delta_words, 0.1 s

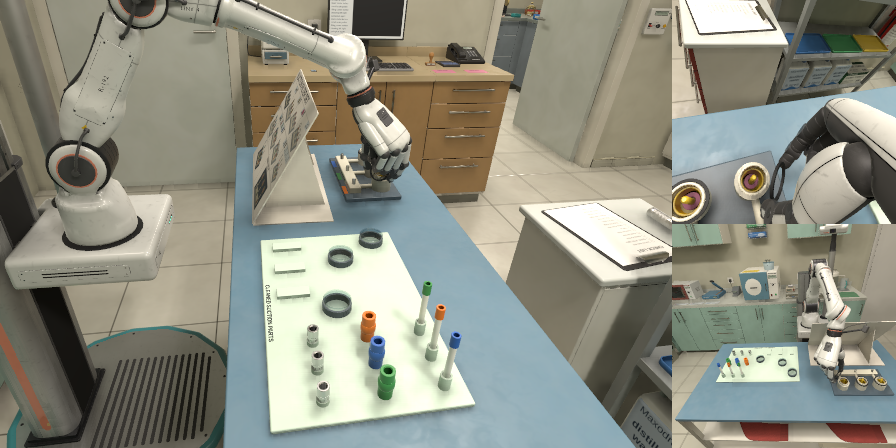R 129 457 1027, -9 95 31, 83 24 -51, 28, tips 21 32 177, 22 100 178, 9 62 94, -14 59 84, -30 57 76. Base. Camera 541, 2 52 86, 100 -4 0

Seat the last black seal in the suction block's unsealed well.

R up 3 tipaway 0 close 15t500506499i501495499m500500501r500500500l501500500 B500500500
